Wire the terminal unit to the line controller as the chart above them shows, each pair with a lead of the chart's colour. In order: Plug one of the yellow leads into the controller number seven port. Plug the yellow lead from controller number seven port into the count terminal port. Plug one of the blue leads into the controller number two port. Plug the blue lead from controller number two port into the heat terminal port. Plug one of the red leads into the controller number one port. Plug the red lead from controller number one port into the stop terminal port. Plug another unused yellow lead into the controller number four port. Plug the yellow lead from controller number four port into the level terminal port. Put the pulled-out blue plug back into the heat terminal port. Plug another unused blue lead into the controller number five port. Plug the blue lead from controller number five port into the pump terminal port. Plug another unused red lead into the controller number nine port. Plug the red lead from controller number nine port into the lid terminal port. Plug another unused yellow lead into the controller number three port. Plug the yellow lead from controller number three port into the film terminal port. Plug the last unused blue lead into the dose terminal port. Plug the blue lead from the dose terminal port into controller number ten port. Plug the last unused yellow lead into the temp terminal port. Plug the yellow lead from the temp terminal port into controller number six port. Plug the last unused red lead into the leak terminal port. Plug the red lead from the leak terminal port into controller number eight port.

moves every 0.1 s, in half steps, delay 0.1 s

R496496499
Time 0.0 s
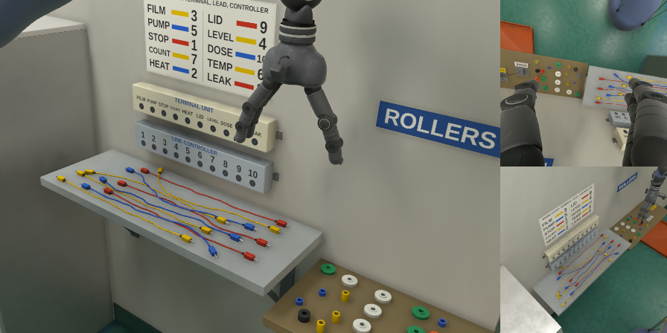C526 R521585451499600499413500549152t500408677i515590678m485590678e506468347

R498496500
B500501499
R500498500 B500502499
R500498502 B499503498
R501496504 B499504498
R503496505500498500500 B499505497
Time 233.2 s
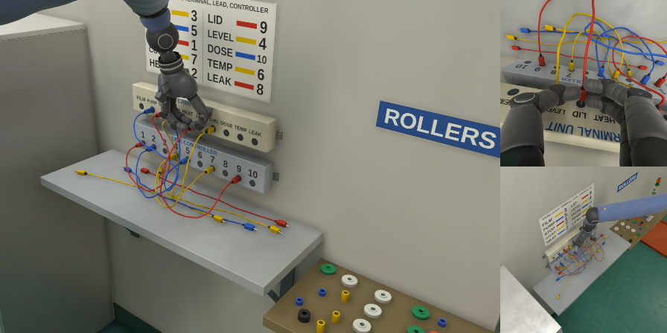C526 R465622557522595521414509550004t500484659i515509660m485513660e452505435

R501502508
R503500509t500512493i500490495m500491495
R505500509t500513492i500489494m500490495
R504500511t500514491i500488493m500489494
R504500511500500498500
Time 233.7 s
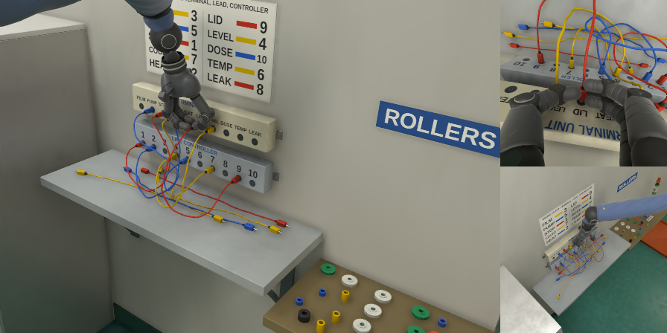C526 R466622559521595521414508550004t500484659i515509660m485513660e452506437

R504500513
R506500515
R507500517
R509500518
R498498500500500500500
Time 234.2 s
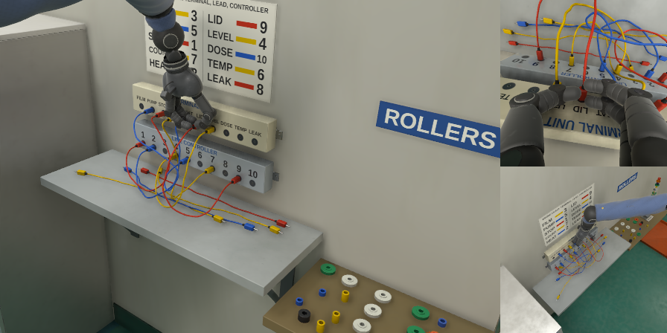C526 R467622560521595521414508550004t500485659i515509660m485513660e451507438

hold
R498500500
hold
hold
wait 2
R498498502500500500500t500509494i500494495m500494495
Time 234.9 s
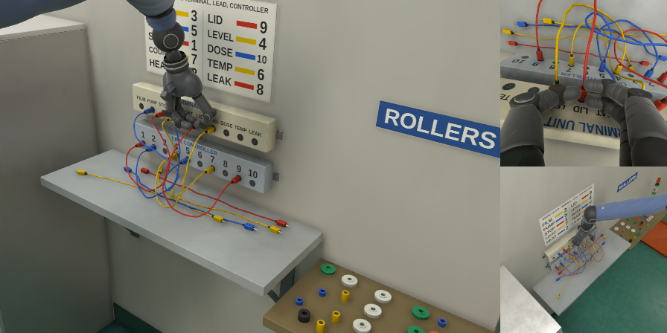C526 R467622560521595522414508550004t500485659i515509660m485513661e452507437

Rt500499498i500505498m500502498
Rt500492501i500512500m500508500
Rt500491502i500513501m500509500
Rt500493501i500511501m500509501
R494496497i500508501m500507501
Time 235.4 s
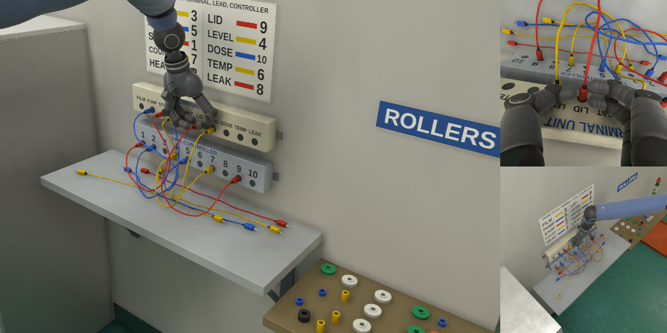C526 R467622560521595522414508550021t500477659i515519659m485521660e452507437

R493492495i500507501
R486476486500498500500
R475460478500494500500t500501500i500502501m500499500
R446456486502482500500i500498501m500497500
R417464503502472502500i500497500e498482488
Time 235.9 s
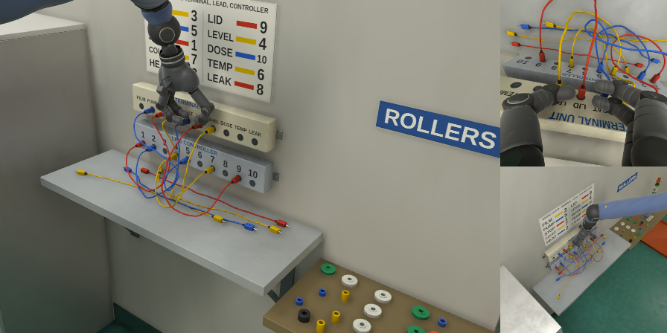C526 R461616557519595524411507544026t500476659i515525661m485524660e453503432

R402478521502466502500e493488507
R398488533504464503500e491494517
R395494536503464505500i500499500
R396492534501464504500
R394490534501464504500
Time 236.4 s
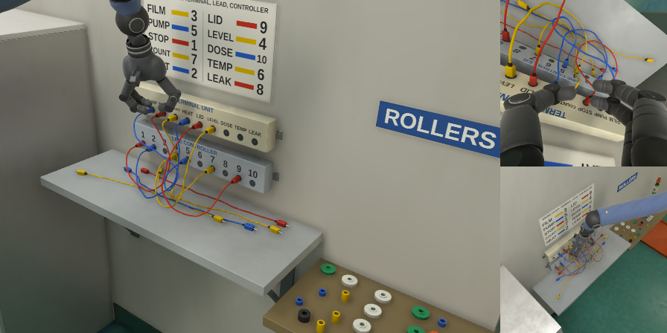C526 R434613565508595530401504513023t500477659i515523660m485522660e450500436

R394490534503464505500e487502532
R394490534503462507500e485500534
R396490534501462506500e482502538
R396492534501464506500e479504543
R397492535501464504500
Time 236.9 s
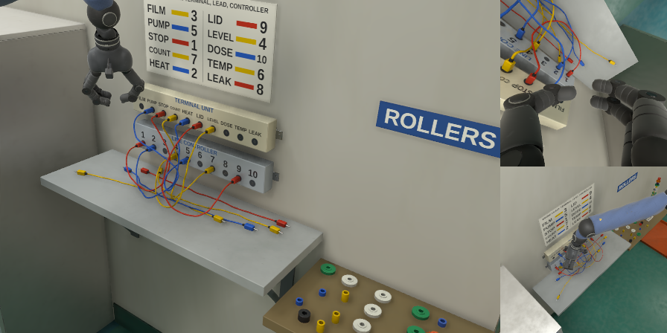C526 R406611574493595532402500479023t500477659i515522660m485522660e444498446

R400494533501464504500
R404504532501464506500
R421522526501464506500
R440542521501462504500e485530542
R462568512499462504500e490540539
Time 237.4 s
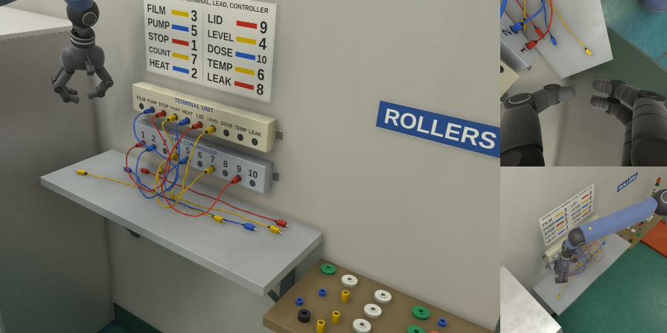C526 R383616582479594527415496447023t500477659i515522660m485522660e438502459

R477586507499464506500e495550536
R490598502499464506500
R496602501499464504500
R498606500499466504500
R498606500499466504500
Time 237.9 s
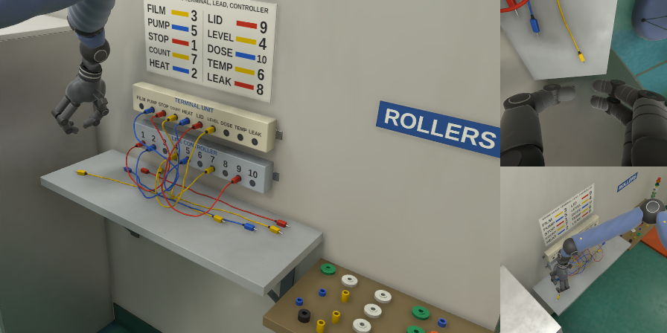C526 R380642582467593516438491422023t500477659i515522660m485522660e436517469

R498606500500466502500e477560547
R496602499500470502500e472560548
R498584500500480500500e478554537
R498562498500492500500e486544524
R498532498
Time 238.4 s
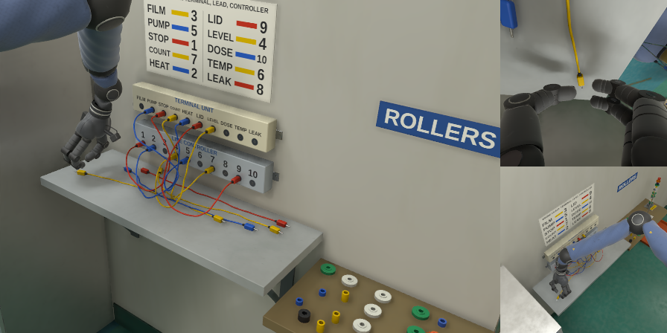C526 R380667582462592507458489410023t500477659i515522660m485522660e431530479

hold
R498498500
hold
hold
R495506503500496500500t500502499i500497499m500497499
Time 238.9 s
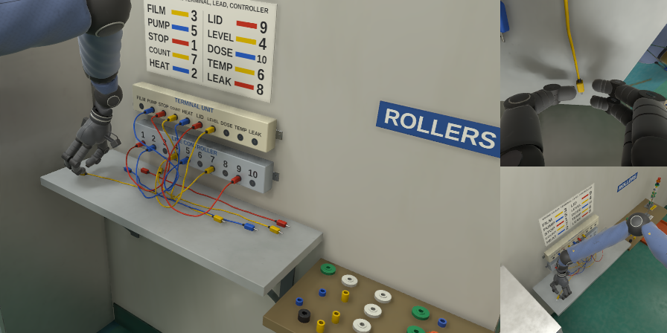C526 R380668582462592507457489410023t500477659i515522660m485522660e431531479

R495514505500494500500t500502500i500497500m500497500
R493520505500494500500t500504498i500497498m500497498
R493518505500494498500t500501500i500499500m500499500
R493516503500494498500t500502499i500498499m500498499
R496512501t500499501i500500501m500500501
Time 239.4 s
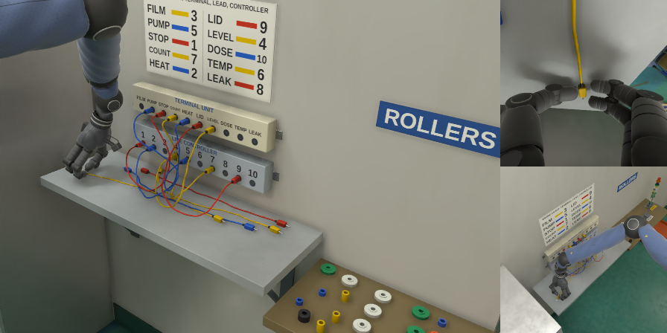C526 R379673583462592505463489408017t500480658i515519659m485519659e428534483

R498506500500498500500
hold
R498502500
hold
Rt500504500i500497501m500496500
Rt500505500i500496501m500495500
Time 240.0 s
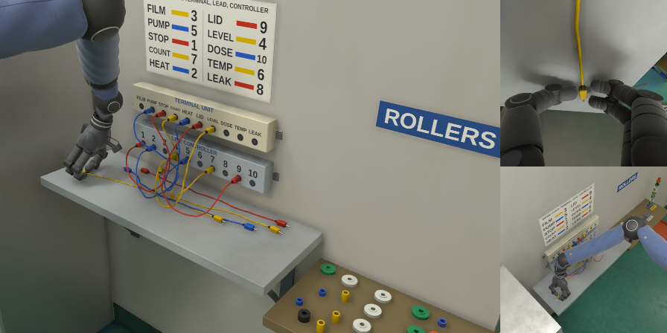C526 R379674583462592504464489407016t500480659i515519659m485518660e427535483

R500500498t500505500m500495500
Rt500504500i500496501m500495500
R498500500t500503500i500496501m500495500
Rt500498500i500496501m500499500
Ri500496501m500500499
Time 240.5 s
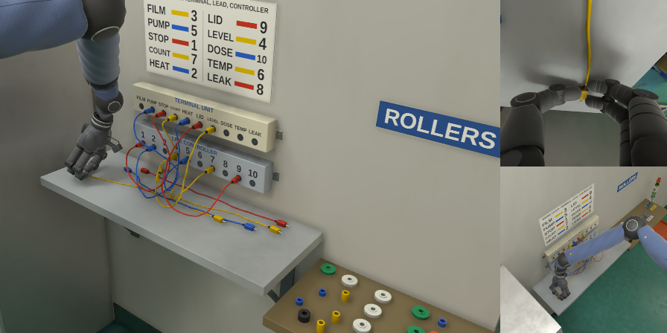C526 R379674583462592505464489407007t500484659i515513659m485513661e427534483

Ri500496501
Ri500496501
Ri500496501
Ri500496501
Ri500499501
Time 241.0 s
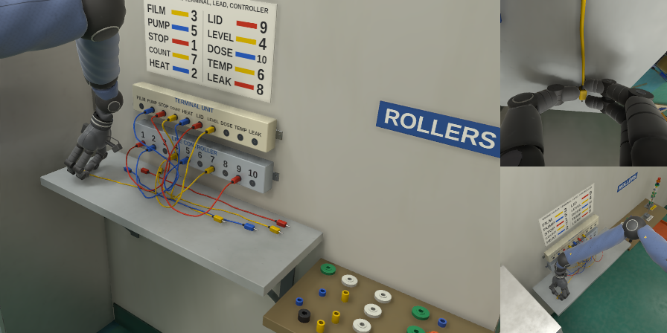C526 R379674583462592505464489407007t500482659i515509660m485514660e427534483

Rt500506497i500497499m500496498
Rt500511494i500494496m500492496
Rt500514492i500491495m500489494
Ri500490495
hold
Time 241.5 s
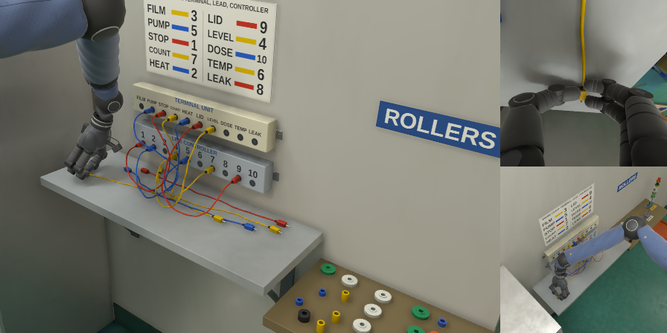C526 R379674583462592505464489407004t500484658i515509659m485513660e427534483

hold
hold
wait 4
R496490497
R497478495
R496470487500506500500t500512493i500491495m500490495
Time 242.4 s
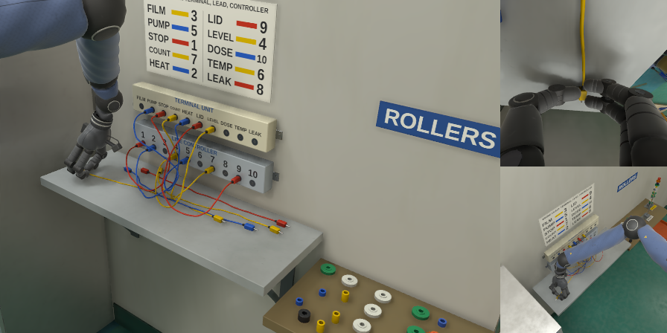C526 R379671583462592505463489408004t500484658i515509659m485513660e428533483

R494470475500512498500t500510495i500493497m500492496
R492472458502520498500
R490476446502528498500
R490482436502532498500t500511494i500491495m500491495
R488486431502534498500e551498431
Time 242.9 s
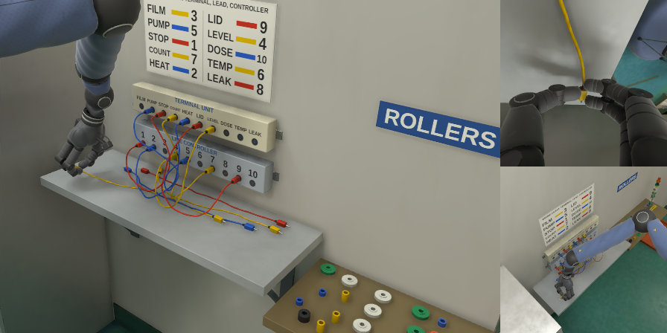C526 R378666571465593514445492417004t500484659i515509660m485513660e440530468

R489488429502536498500t500510495i500492496m500491496
R488488431500536498500t500511493i500491495m500490495
R492488434500536498500t500513492i500490494m500489494
R497486439501536496500t500514492i500488494m500488494
R508482447501536496500e523490453
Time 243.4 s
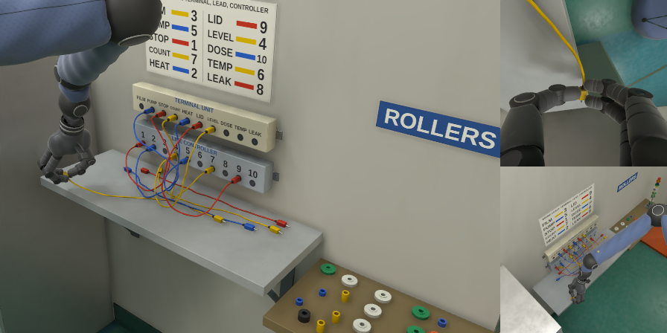C526 R377663553475593526420496440004t500485659i515509660m485513661e451529451

R517480456501536496500
R524476463499536496500m500488493
R528476466499536496500
R530476466499536496500
R532476466499536496500
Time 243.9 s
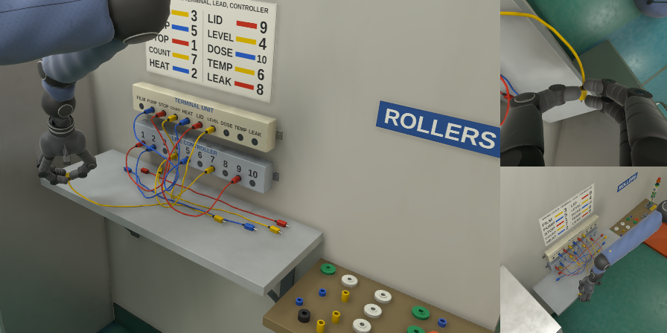C526 R384657543489594533404499471004t500485659i515509660m485513661e455525441

R530474466499536496500e506476477
R529476468499536496500
R529476470499538496500
R531478472499536496500
R535482483499536496500
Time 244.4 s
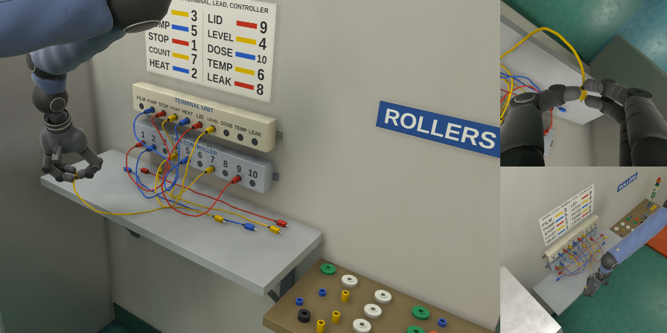C526 R394651535504594534400502505004t500485659i515509660m485513661e456519435

R537490496497536495500e489486517
R539496510497536495500e486488528
R543498523497538495500e485492532
R548500530497538495500t500513492i500489494e482498538
R551500536497536495500t500511493i500491495m500490494e482502540
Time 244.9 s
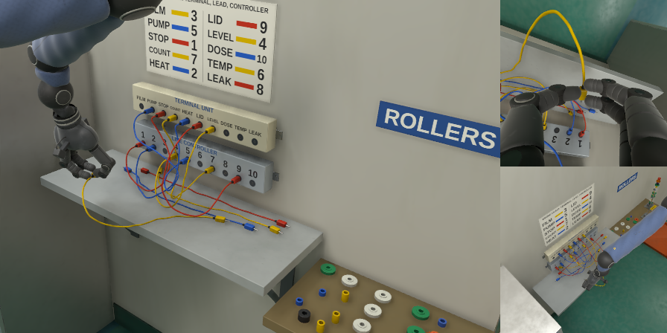C526 R406650538518594528408506539004t500484659i515509660m485513661e452516442

R552500546499528496500t500513493i500489495m500489494e484510538
R548500554499518496500t500512493i500491495m500490494e487510532
R539500551498510498500e488510528
R524500538500506498500t500511494m500490495
R511498520
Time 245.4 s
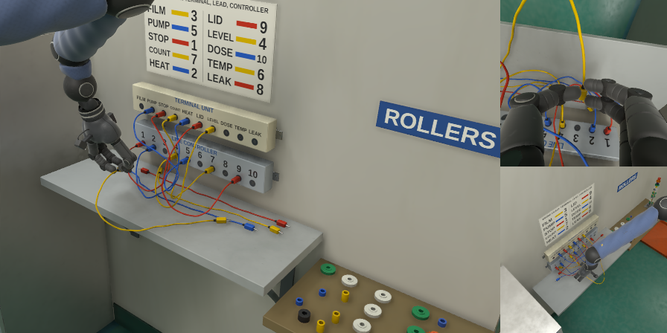C526 R418651550524594523416508553004t500485659i515509661m485513661e449518450

hold
R498496500
hold
R497498504
R507500517
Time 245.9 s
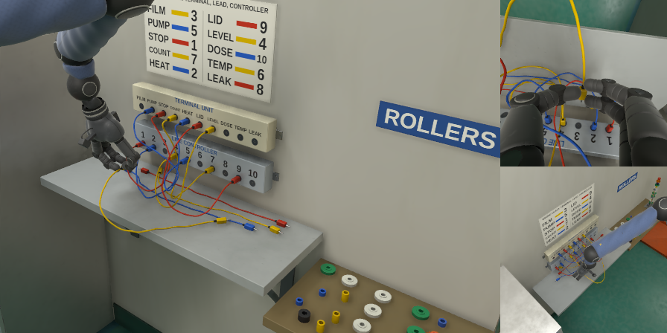C526 R419651551524594523416508554004t500484660i515509661m485513661e449518450

R519500533
R531500551
R539502565e485514532
R542502569t500512493i500490495m500490494e482514536
R541502563t500513492i500489494m500489493e485518532
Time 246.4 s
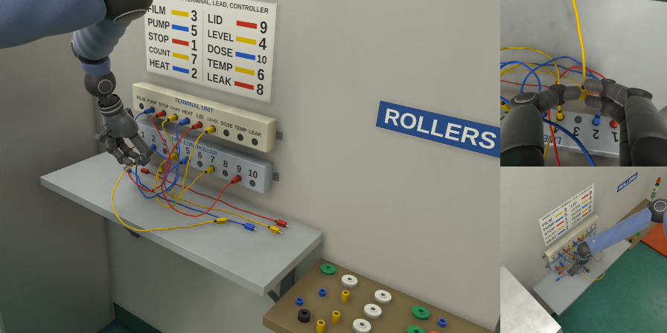C526 R428653565524594523416508554004t500484660i515509661m485513661e445521457

R533504550t500514491i500488493m500488493e488520526
R525504536t500515491
R511502520
Rt500512493i500490495m500490494
hold
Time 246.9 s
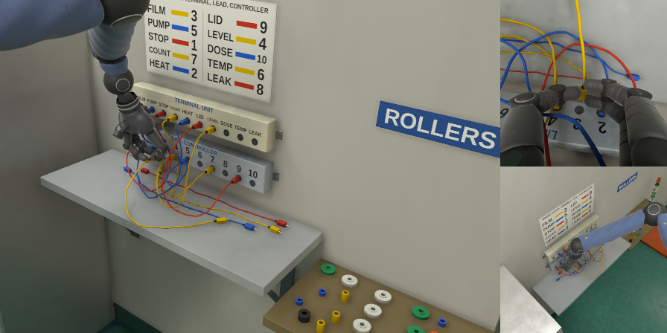C526 R434654574524594523416508553004t500485660i515509661m485513661e443523461

Rt500513492i500489494m500489493
Rt500511493i500491495m500490494
hold
R500494502
R501492504502500498500
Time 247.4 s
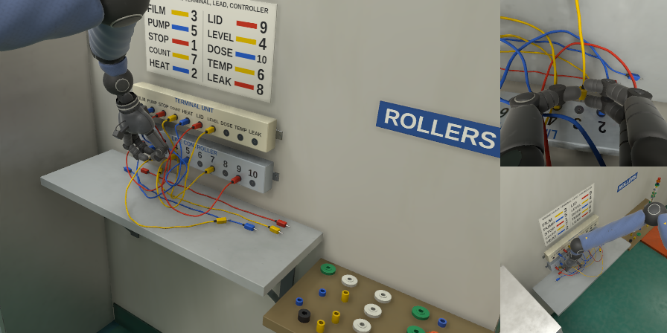C526 R434654574524594524416508553004t500485660i515509661m485513661e443523461

R503490507503500496500
R503490505503500496500
R503490507502502498500
R505490507502502498500
R503494507t500512493i500490495
